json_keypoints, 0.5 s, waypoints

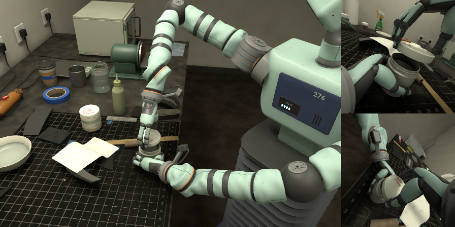R 446 -288 106, 0 0 -100, 86 52 0, 64, tips 12 2 105, 18 79 106, 4 80 105. L 449 -285 30, -51 -76 -41, -83 56 0, 63, tips 12 -1 104, 18 -76 106, 4 -77 105. Camera 830 256 687, -53 -61 -59, -77 64 3
{"right": {"points": [445.7, -288.0, 225.7, 409.4, -309.4, 105.7, 481.7, -265.7, 105.7], "thumb": [11.9, 2.4, 105.3], "index": [18.3, 79.4, 105.5], "middle": [4.0, 79.6, 105.3]}, "left": {"points": [510.2, -193.8, 79.2, 414.5, -261.5, 30.3, 483.5, -308.0, 30.3], "thumb": [12.0, -0.6, 104.5], "index": [17.7, -75.9, 105.7], "middle": [3.7, -76.9, 105.4]}}

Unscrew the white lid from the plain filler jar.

{"right": {"points": [404.3, -370.0, 245.7, 370.6, -379.1, 125.8, 436.8, -360.3, 125.5], "thumb": [15.9, 32.4, 102.3], "index": [16.8, 56.1, 105.2], "middle": [4.5, 69.2, 104.6]}, "left": {"points": [511.0, -189.4, 81.3, 408.6, -252.5, 32.1, 491.5, -308.3, 32.5], "thumb": [12.8, 10.0, 103.3], "index": [17.7, -86.1, 105.5], "middle": [3.8, -87.8, 105.4]}}
